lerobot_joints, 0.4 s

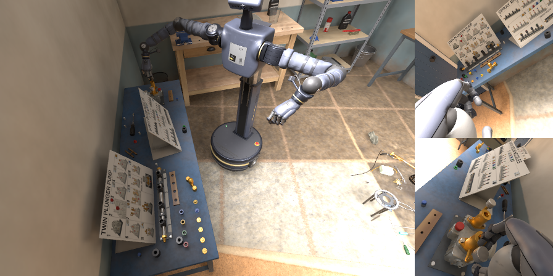R joints 66 91 -89 69 139 -60 -86, 408 -605 962, 0 0 -100, 71 70 0, 30, tips 15 24 124, 23 70 126, 6 70 125, -10 41 66, -21 39 60. L joints 110 100 -93 109 104 -71 -19, 419 460 1154, 0 0 -100, -88 48 0, 23, tips 17 -21 106, 16 -73 108, 6 -44 74, -10 -40 66, -21 -39 60. Torso joints 772. Base. Camera 1127 666 1860, -46 -44 -77, -66 75 -4
{"right_j1.pos": 66.3, "right_j2.pos": 90.7, "right_j3.pos": -89.1, "right_j4.pos": 68.8, "right_j5.pos": 139.2, "right_j6.pos": -60.2, "right_j7.pos": -86.2, "right_grip.pos": 32, "right_thumb_x.pos": 15.1, "right_thumb_y.pos": 24.5, "right_thumb_z.pos": 123.9, "right_index_x.pos": 23.3, "right_index_y.pos": 69.9, "right_index_z.pos": 125.6, "right_middle_x.pos": 6.2, "right_middle_y.pos": 70.0, "right_middle_z.pos": 125.4, "right_ring_x.pos": -10.0, "right_ring_y.pos": 40.6, "right_ring_z.pos": 66.3, "right_little_x.pos": -21.2, "right_little_y.pos": 38.9, "right_little_z.pos": 59.6, "left_j1.pos": 109.9, "left_j2.pos": 99.5, "left_j3.pos": -93.1, "left_j4.pos": 108.8, "left_j5.pos": 104.2, "left_j6.pos": -71.3, "left_j7.pos": -19.0, "left_grip.pos": 24, "left_thumb_x.pos": 16.8, "left_thumb_y.pos": -20.6, "left_thumb_z.pos": 106.3, "left_index_x.pos": 16.4, "left_index_y.pos": -73.2, "left_index_z.pos": 107.9, "left_middle_x.pos": 6.4, "left_middle_y.pos": -43.7, "left_middle_z.pos": 73.8, "left_ring_x.pos": -9.8, "left_ring_y.pos": -40.4, "left_ring_z.pos": 66.0, "left_little_x.pos": -21.1, "left_little_y.pos": -38.8, "left_little_z.pos": 59.9, "t1.pos": 771.6, "forward.pos": 0.0, "left.pos": 0.0, "turn_left.pos": 0.0}

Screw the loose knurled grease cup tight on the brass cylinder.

{"right_j1.pos": 66.3, "right_j2.pos": 90.7, "right_j3.pos": -89.1, "right_j4.pos": 68.9, "right_j5.pos": 139.0, "right_j6.pos": -60.1, "right_j7.pos": -85.9, "right_grip.pos": 20, "right_thumb_x.pos": 15.2, "right_thumb_y.pos": 32.0, "right_thumb_z.pos": 124.9, "right_index_x.pos": 23.3, "right_index_y.pos": 60.4, "right_index_z.pos": 125.6, "right_middle_x.pos": 6.2, "right_middle_y.pos": 61.1, "right_middle_z.pos": 125.4, "right_ring_x.pos": -10.0, "right_ring_y.pos": 40.7, "right_ring_z.pos": 65.9, "right_little_x.pos": -20.8, "right_little_y.pos": 38.9, "right_little_z.pos": 59.0, "left_j1.pos": 109.9, "left_j2.pos": 99.5, "left_j3.pos": -93.1, "left_j4.pos": 108.8, "left_j5.pos": 104.2, "left_j6.pos": -71.3, "left_j7.pos": -19.0, "left_grip.pos": 24, "left_thumb_x.pos": 16.9, "left_thumb_y.pos": -20.7, "left_thumb_z.pos": 106.3, "left_index_x.pos": 16.3, "left_index_y.pos": -72.7, "left_index_z.pos": 107.6, "left_middle_x.pos": 6.4, "left_middle_y.pos": -43.7, "left_middle_z.pos": 73.8, "left_ring_x.pos": -9.8, "left_ring_y.pos": -40.4, "left_ring_z.pos": 65.7, "left_little_x.pos": -20.9, "left_little_y.pos": -38.7, "left_little_z.pos": 59.9, "t1.pos": 771.6, "forward.pos": 0.1, "left.pos": 0.0, "turn_left.pos": 0.0}
